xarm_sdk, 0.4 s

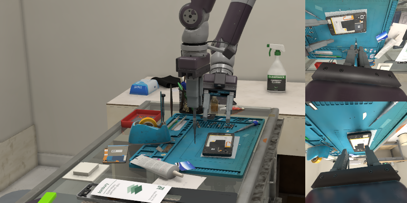R 414 75 66, -5 65 -75, -99 -15 -7, 52. L 448 183 136, 1 0 -100, 16 99 0, 14. Base. Camera 122 1414 486, 33 -91 -26, -94 -33 -3
right.set_servo_cartesian([414.3, 74.9, 65.5, -174.7, 40.7, -77.7])
right.set_gripper_position(470)
left.set_servo_cartesian([448.5, 182.7, 135.8, 179.9, 0.4, 171.0])
left.set_gripper_position(124)
base.move(0.0, 0.0, 0.0)

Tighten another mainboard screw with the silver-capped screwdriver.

right.set_servo_cartesian([438.6, 98.9, 68.6, -161.4, 47.9, -67.3])
right.set_gripper_position(148)
left.set_servo_cartesian([448.9, 183.4, 138.4, 181.9, 1.6, 175.9])
left.set_gripper_position(0)
base.move(0.0, 0.1, 0.0)
